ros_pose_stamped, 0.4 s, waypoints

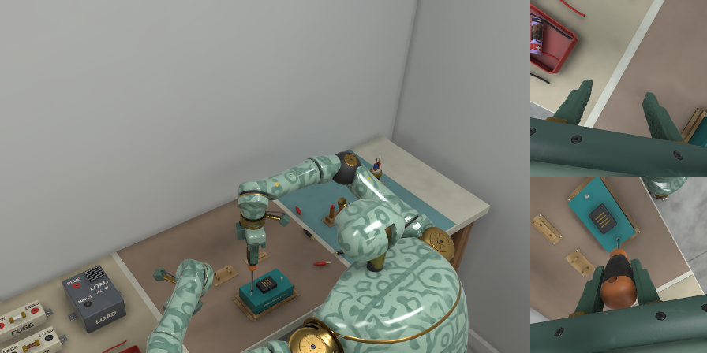R 455 69 220, 0 0 -100, -85 52 0, 33. L 489 306 131, 34 5 -94, 16 -99 1, 66. Base. Camera -365 853 1373, 56 -56 -61, -70 -72 2
right_pose: {position: {x: 0.4553, y: 0.0693, z: 0.2201}, orientation: {x: -0.487, y: 0.873, z: -0.001, w: 0.000}}
right_gripper: {position: 0.0327}
left_pose: {position: {x: 0.4894, y: 0.3064, z: 0.1314}, orientation: {x: -0.981, y: -0.080, z: -0.174, w: 0.011}}
left_gripper: {position: 0.0661}
base: {forward: 0.0000, left: 0.0000, turn_left: 0.000}

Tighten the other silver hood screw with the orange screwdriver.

right_pose: {position: {x: 0.4553, y: 0.0691, z: 0.2203}, orientation: {x: -0.827, y: 0.562, z: -0.001, w: 0.000}}
right_gripper: {position: 0.0000}
left_pose: {position: {x: 0.4900, y: 0.3056, z: 0.1310}, orientation: {x: -0.981, y: -0.080, z: -0.174, w: 0.011}}
base: {forward: -0.0006, left: 0.0004, turn_left: 0.001}
